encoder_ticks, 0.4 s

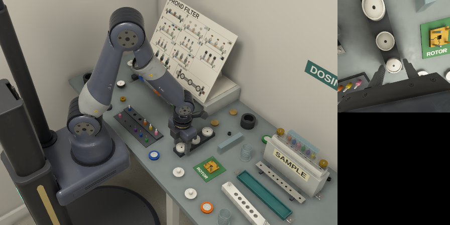R joints 32 32 114 0 34 -32, 341 -174 833, -1 0 -100, 1 -100 0, 52. Torso joints 472. Base. Camera -233 -850 1892, 43 57 -70, 79 -61 -1
2407,2413,3344,2042,2437,1689,52,472,0,0,2048

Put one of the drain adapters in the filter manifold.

2407,2412,3343,2042,2438,1689,38,472,0,0,2048
